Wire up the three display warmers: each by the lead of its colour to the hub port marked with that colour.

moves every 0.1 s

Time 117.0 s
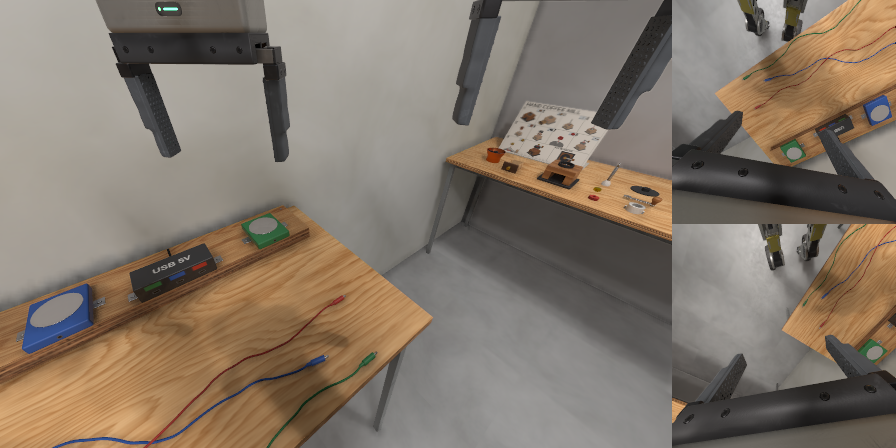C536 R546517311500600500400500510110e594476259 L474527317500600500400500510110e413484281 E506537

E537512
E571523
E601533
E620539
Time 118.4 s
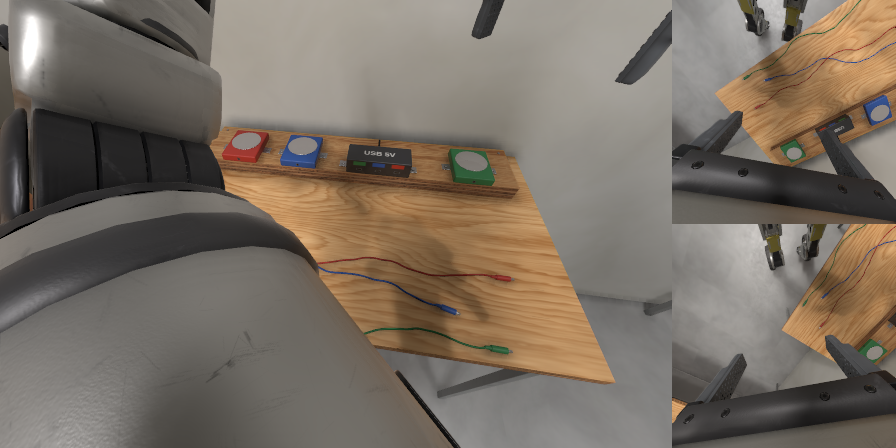C551 R592512257500600500439500580110e586472186 L547522314500600500439500579110e479479334 E553552

L494505504501497500494
L488512510501494500488
L479520518502490500500
L472527523503486500494
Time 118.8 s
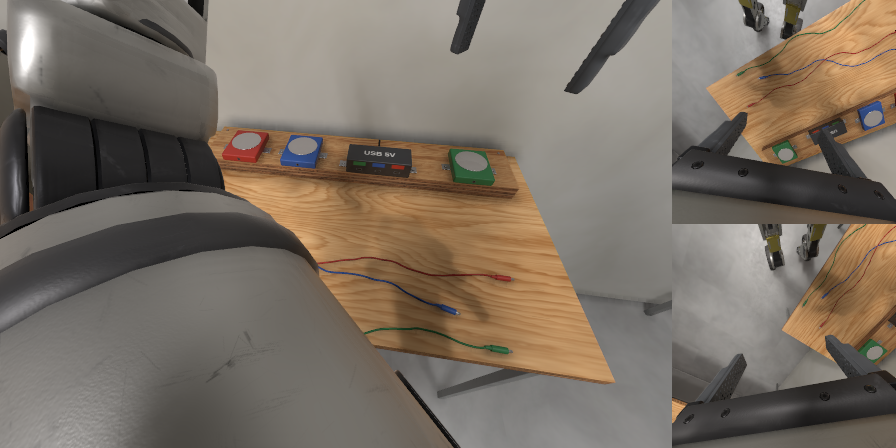C551 R592512257500600500439500580110e586472186 L542527318500600502432498574098e473482337 E553552

L469530525503484500500e467517511
L468531525503484501494e467518509
L468530525503484501500e468522509
L468529526503485501494e468529511
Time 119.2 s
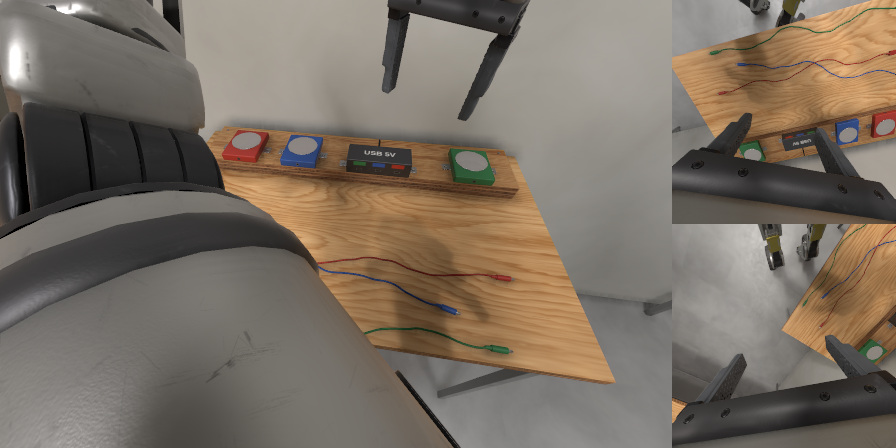C551 R592512257500600500439500580110e586472186 L528540329498600506416495555086e458491341 E553552

L466529526504485501500e468534510
L465529525504484501494e468540508
L465528524503484500500
L464527523503484500494
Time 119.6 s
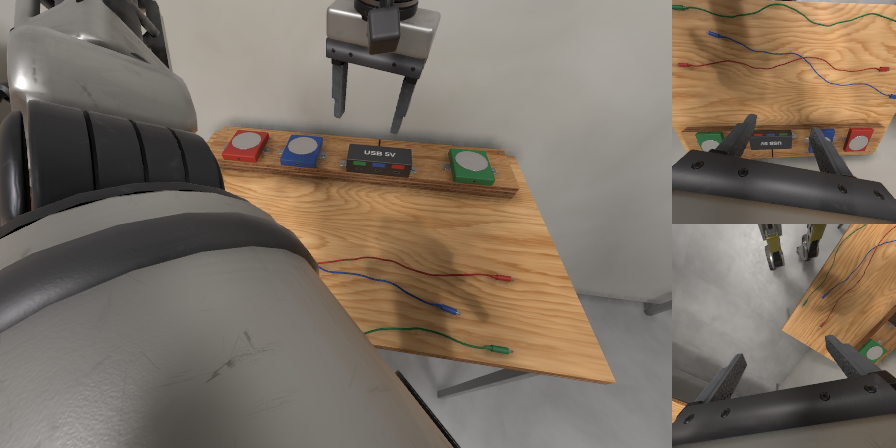C551 R592512257500600500439500580110e586471186 L512553340496599510406493533074e444508345 E553552

L463526522504484501500
L462525522504484501494
L461525521503485501500
L460525520503485501494e471542481
